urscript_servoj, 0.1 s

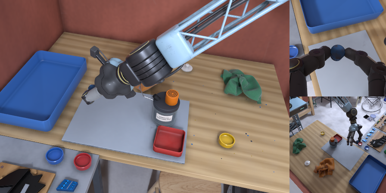R joints -24 50 -5 79 121 -33 -3, 977 196 208, 63 -32 -71, -37 -92 9, 24, tips 0 -25 175, 30 95 176, 0 22 177, -30 94 176. Torso joints 530. Camera 745 750 749, 10 -71 -69, -98 -19 6
servoj([-0.4237, 0.8724, -0.0940, 1.3777, 2.1105, -0.5838, -0.0446])
rq_move(216)
set_thumb([0.000, -0.025, 0.175])
set_index([0.030, 0.095, 0.176])
set_middle([0.000, 0.022, 0.177])
set_ring([-0.030, 0.094, 0.176])
set_torso([0.530])

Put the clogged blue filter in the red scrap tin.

servoj([-0.5063, 0.8256, -0.1440, 1.4749, 2.1289, -0.6697, 0.0969])
rq_move(241)
set_thumb([0.000, -0.017, 0.173])
set_middle([0.000, 0.011, 0.174])
